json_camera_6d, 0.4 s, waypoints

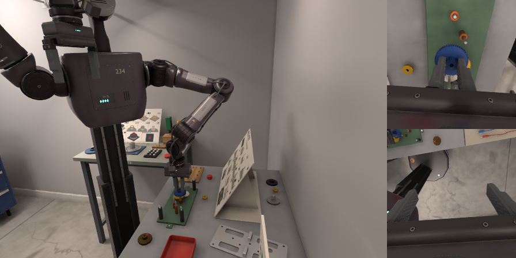R -298 -137 545, 5 95 30, -29 30 -91, 110. L -62 269 940, 5 95 31, -97 -2 23, 17. Base. Camera 622, -5 -95 -30
{"right": {"position": [-0.298, -0.137, 0.545], "rotation": [0.954, 0.041, -0.296, -0.295, 0.299, -0.908], "gripper": 0.110}, "left": {"position": [-0.062, 0.269, 0.940], "rotation": [-0.229, 0.309, -0.923, -0.972, -0.019, 0.234], "gripper": 0.017}, "base": [0.000, 0.000, 0.000]}

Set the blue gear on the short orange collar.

{"right": {"position": [-0.298, -0.137, 0.545], "rotation": [0.954, 0.041, -0.296, -0.295, 0.299, -0.908], "gripper": 0.110}, "left": {"position": [-0.062, 0.286, 0.945], "rotation": [-0.228, 0.309, -0.923, -0.972, -0.020, 0.234], "gripper": 0.000}, "base": [0.000, 0.000, 0.000]}
